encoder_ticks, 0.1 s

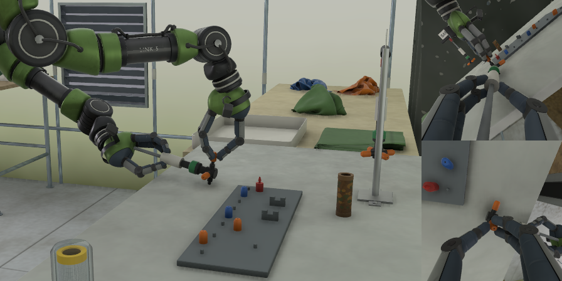R joints -19 14 79 -6 -67 -156, 545 -50 76, -23 8 -97, -97 2 23, 3, tips 0 -11 145, 12 8 146, -12 11 146. L joints -19 -20 81 77 -35 -42, 429 17 46, 89 -45 -9, -38 -61 -69, 10, tips 0 17 145, 12 -14 146, -12 -7 145. Torso joints 820. Base. Camera 454 -1258 380, 6 97 -22, 100 -6 1
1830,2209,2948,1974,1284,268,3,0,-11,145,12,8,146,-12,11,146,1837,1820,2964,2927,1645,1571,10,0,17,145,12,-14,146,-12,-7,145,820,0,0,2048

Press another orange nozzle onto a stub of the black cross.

1830,2209,2944,1974,1289,269,0,0,-8,144,12,6,145,-12,7,145,1838,1821,2963,2930,1645,1568,0,0,-15,128,12,23,120,-12,9,138,820,0,0,2048
